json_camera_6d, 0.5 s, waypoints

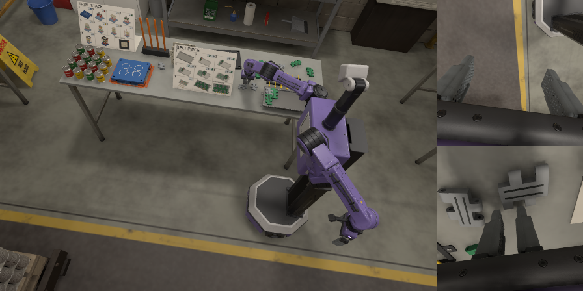R 203 -466 2016, -4 30 95, -99 -13 0, 20. L 517 370 1182, -7 50 86, 41 -77 48, 94. Base. Camera 1525, 7 -50 -86
{"right": {"position": [0.203, -0.466, 2.016], "rotation": [-0.128, 0.943, -0.307, -0.991, -0.134, 0.003], "gripper": 0.020}, "left": {"position": [0.517, 0.370, 1.182], "rotation": [-0.908, -0.390, 0.155, 0.414, -0.771, 0.484], "gripper": 0.094}, "base": [0.000, 0.000, 0.000]}

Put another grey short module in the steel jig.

{"right": {"position": [0.202, -0.458, 2.031], "rotation": [-0.129, 0.944, -0.305, -0.991, -0.135, 0.001], "gripper": 0.020}, "left": {"position": [0.517, 0.371, 1.182], "rotation": [-0.908, -0.390, 0.155, 0.414, -0.771, 0.483], "gripper": 0.094}, "base": [0.000, 0.000, 0.000]}
